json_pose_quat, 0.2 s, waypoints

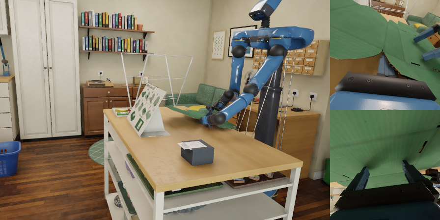R 459 25 856, 64 0 -77, 0 100 0, 94. L 598 120 855, 1 -94 -34, -100 0 0, 0. Base. Camera 1486 1577 1309, -38 -90 -22, -93 38 5
{"right": {"position": [0.459, 0.025, 0.856], "rotation": [0.340, 0.000, 0.940, 0.001], "gripper": 0.094}, "left": {"position": [0.598, 0.120, 0.855], "rotation": [0.403, 0.581, -0.579, 0.407], "gripper": 0.000}, "base": [0.000, 0.000, 0.000]}

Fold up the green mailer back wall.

{"right": {"position": [0.462, 0.024, 0.840], "rotation": [0.335, -0.001, 0.942, 0.000]}, "left": {"position": [0.599, 0.120, 0.854], "rotation": [0.405, 0.580, -0.579, 0.406]}}
